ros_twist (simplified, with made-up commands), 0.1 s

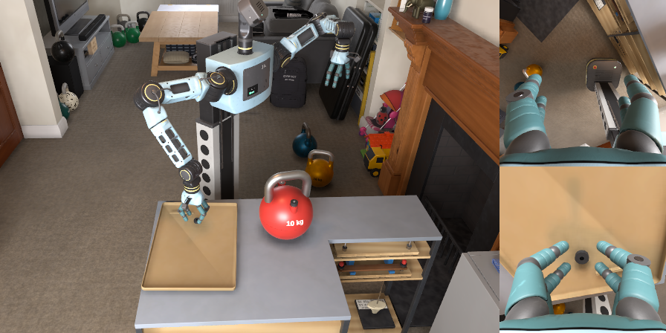R 186 -504 51, 0 0 -100, -92 -38 0, 38, tips 19 -27 131, 19 27 131, -19 27 131, -19 -27 131. L 367 272 426, 0 0 -100, 0 -100 0, 112, tips 19 66 131, 19 -66 131, -19 -66 131, -19 66 131. Base. Camera 1112 -1416 1158, -49 67 -56, 80 60 2

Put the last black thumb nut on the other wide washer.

right_twist: {linear: {x: 0.001, y: 0.002, z: -0.033}, angular: {x: 0.00, y: 0.00, z: 0.00}}
right_gripper: {position: 0.038}
right_thumb: {thumb_x: 0.000, thumb_y: 0.000, thumb_z: 0.000}
right_index: {index_x: 0.000, index_y: 0.000, index_z: 0.000}
right_middle: {middle_x: 0.000, middle_y: 0.000, middle_z: 0.000}
right_ring: {ring_x: 0.000, ring_y: 0.000, ring_z: 0.000}
left_twist: {linear: {x: 0.000, y: 0.000, z: 0.000}, angular: {x: 0.00, y: 0.00, z: 0.00}}
left_gripper: {position: 0.112}
left_thumb: {thumb_x: 0.000, thumb_y: 0.000, thumb_z: 0.000}
left_index: {index_x: 0.000, index_y: 0.000, index_z: 0.000}
left_middle: {middle_x: 0.000, middle_y: 0.000, middle_z: 0.000}
left_ring: {ring_x: 0.000, ring_y: 0.000, ring_z: 0.000}
cmd_vel: {linear: {x: 0.000, y: 0.000}, angular: {z: 0.00}}
